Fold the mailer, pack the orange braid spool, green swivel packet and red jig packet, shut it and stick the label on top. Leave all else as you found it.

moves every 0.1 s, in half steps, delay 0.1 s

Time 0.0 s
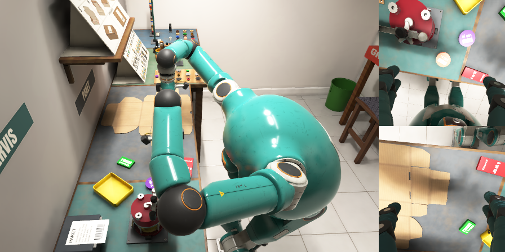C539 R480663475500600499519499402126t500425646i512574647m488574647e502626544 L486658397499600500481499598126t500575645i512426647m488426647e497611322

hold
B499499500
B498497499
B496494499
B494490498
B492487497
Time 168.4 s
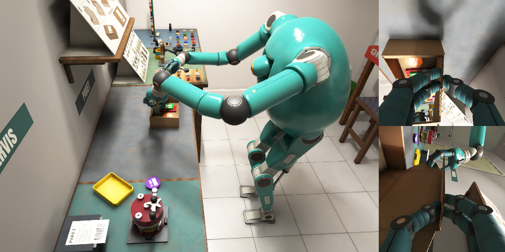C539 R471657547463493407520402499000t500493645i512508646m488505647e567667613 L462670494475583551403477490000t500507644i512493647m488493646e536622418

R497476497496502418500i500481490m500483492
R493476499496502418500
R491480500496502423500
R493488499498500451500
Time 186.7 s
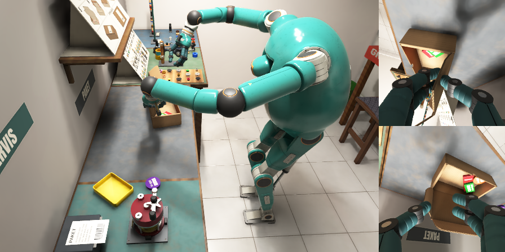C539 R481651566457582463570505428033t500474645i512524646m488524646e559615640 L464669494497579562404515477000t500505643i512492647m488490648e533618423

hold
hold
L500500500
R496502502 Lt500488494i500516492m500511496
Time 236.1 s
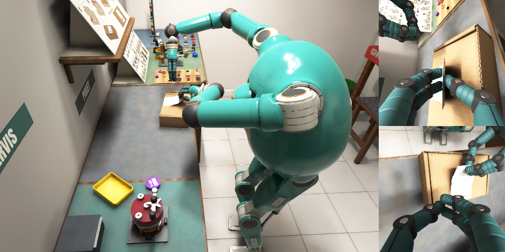C539 R480671557503588453493453412000t500496645i512506646m488505646e552605589 L494683535436548560559581498000t500510645i512495647m488497646e506635431

L502506499501500497500
hold
hold
R496504482498498496500 L497498499499500492500t500495498i500503499m500504498
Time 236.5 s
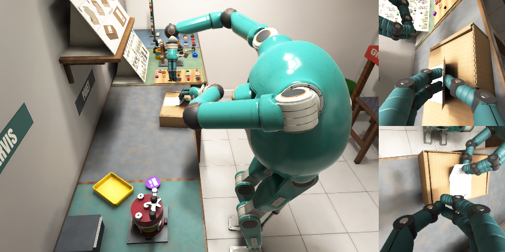C539 R480671557503588453493453412000t500496645i512506646m488505646e552605589 L495684535437549560560580498000t500510645i512495647m488497646e507637430

R491508465495496494500 L494496501499500483500t500498500i500501500m500501500
R490510458492496493500 L492496501500500480500t500501500i500499500m500499500
R491510460490496493500 L494496501498500481500t500502500i500498500m500498500
R493512464492496493500 L494496501498500481500t500504500i500496500m500496500
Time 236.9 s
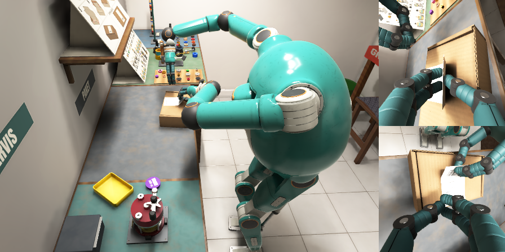C539 R478673550508586449493450414000t500496645i512506646m488505646e548608588 L494684535443557559569572497000t500511645i512494647m488496646e506636429

R493512466493496494500 L494496501500500480500t500505500i500495500m500495500e490484493
R494514468494498496500 L493496499500500480500t500511500i500489500m500488501
R497514469 L494496501498500481500t500511500m500489501
R498514470499500498500 L494498501498500481500t500510500
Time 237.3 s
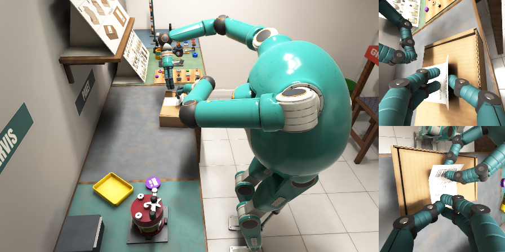C539 R477675543512583445493446416000t500496645i512506646m488505646e544612585 L493683535452565559579562496013t500518645i512487647m488489646e504633428

R496516471 L494496501498500481500t500507500m500495500
R497518473
R499520474 L500500500500500496500
R500520476 Lt500499500
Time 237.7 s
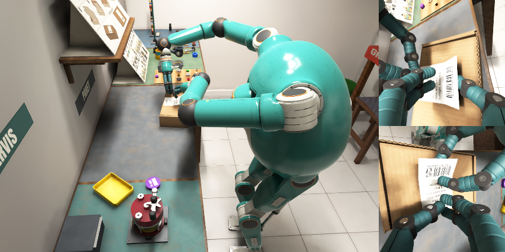C539 R476679537513583445493446416000t500496645i512506646m488505646e541614584 L492683535459570558585553496027t500526645i512482647m488482647e503631427

R500520480 L500500500
R501520487e494504496 Lt500497500
R500522496
R500520500 Lt500497500
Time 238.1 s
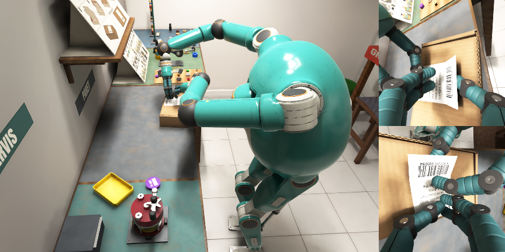C539 R476683533513583445493446416000t500496645i512505646m488505646e540616583 L492683535459571558585553496025t500525645i512482647m488482647e503632427

R501520502
R501518502 Lt500498500
R500518500 Lt500498500
Rt500508496i500493497m500492497
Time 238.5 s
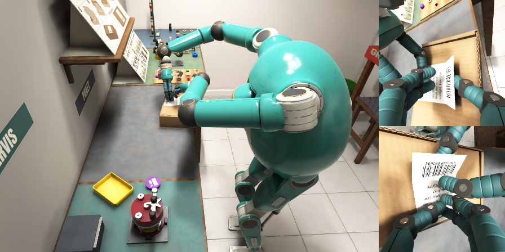C539 R476687533513583445493446416000t500498644i512506646m488505646e540618582 L492683535459571558585553496023t500522645i512482647m488482647e503632427

Rt500513493i500488494m500488494
R502510499t500509496i500491496m500491496
Rt500505498i500495498m500494498
Rt500502500i500498499m500497499
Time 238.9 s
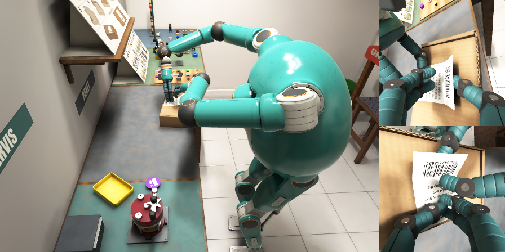C539 R476687533512582445493445417000t500500643i512505646m488505645e540618582 L492683535459571558585553496022t500521645i512482647m488482647e503632427

hold
Lt500501500
L496500502
hold
Lt500501501
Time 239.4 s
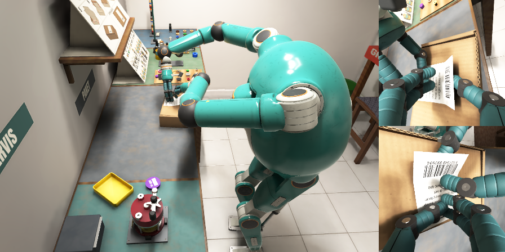C539 R476687533512583445493445417000t500500643i512507646m488506646e540618582 L492683535459571558585553496022t500521645i512482647m488482647e503632427

hold
hold
L503500501
L505500502
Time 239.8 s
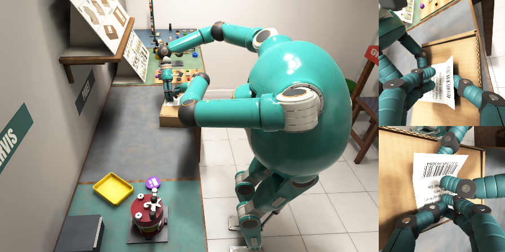C539 R476687533512583445493445417000t500501643i512507646m488506646e540618582 L492683535459571558585553496023t500522646i512482647m488482647e503632427

L507502501
L509502500
L509500500
L509500500t500500499
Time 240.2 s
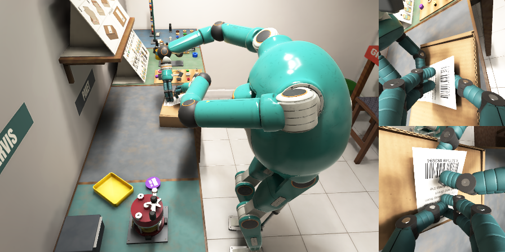C539 R476687533512583445493445417000t500501643i512507646m488506646e540618582 L493683535459570558585553496022t500522646i512482647m488482647e503632427

L512500501
L508500499t500499499
Lt500497500
hold
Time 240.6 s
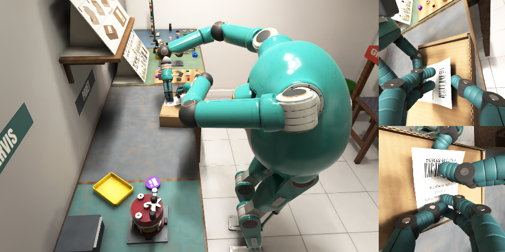C539 R476687533512583445493445417000t500501643i512507646m488506646e540618582 L496683535459570558585553496022t500521645i512482647m488482647e503633427

hold
hold
L514496498
L529490491e497494497
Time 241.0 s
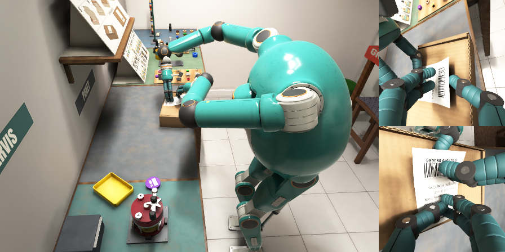C539 R476687533512583445493445417000t500501643i512507646m488506646e540618582 L495683534459570558585553496020t500519645i512482647m488482647e503633427

L523482474e489488481
R502506499 L506476456e480486461
R501492497 L494474437e476486441
R504476498m500495499 L489474426500502500500e474486428
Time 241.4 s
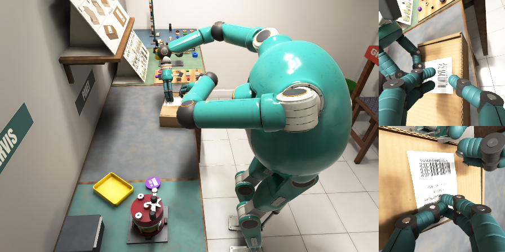C539 R476687533512583445493445417000t500501643i512507646m488507646e540618582 L499679529459570558585553496019t500519645i512482647m488482647e501631423

R516470497501500502500t500501499 L485474421501502502500e476484421
R534480498504502505500i500496498 L482480420499502503500e482484420
R542498496511506510500t500502498i500495498m500495498 L477484420499502503500e487484416
R538508496515508515500t500504498i500494498m500494498 L473484420502502504500e491482412
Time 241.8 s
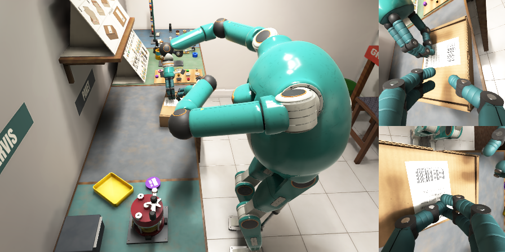C539 R480683533511584446493447416000t500499644i512506646m488505646e544615585 L496674512459570559584554495019t500519645i512482647m488482647e496628406

R524520496510506508500t500506497i500494498m500493497 L467488416502502504500e497482405
R508520499i500494497 L462490414501504502500e502478403
R500524500t500504498i500496498m500496498 L456492412501504502500e510476399
R500526500500500500500t500499500i500499500m500499500 L458496416501502502500e517478405
